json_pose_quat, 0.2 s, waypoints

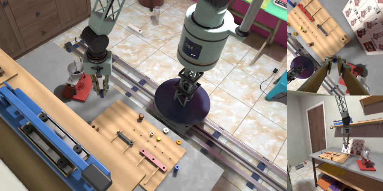R 777 -135 225, 0 2 -100, 66 -75 -1, 20. Camera 1284 482 1262, -49 -34 -80, -65 76 7
{"arm": {"position": [0.777, -0.135, 0.225], "rotation": [0.007, -0.936, -0.351, -0.003], "gripper": 0.020}}

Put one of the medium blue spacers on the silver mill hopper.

{"arm": {"position": [0.784, -0.194, 0.247], "rotation": [0.000, -0.949, -0.314, 0.003], "gripper": 0.011}}
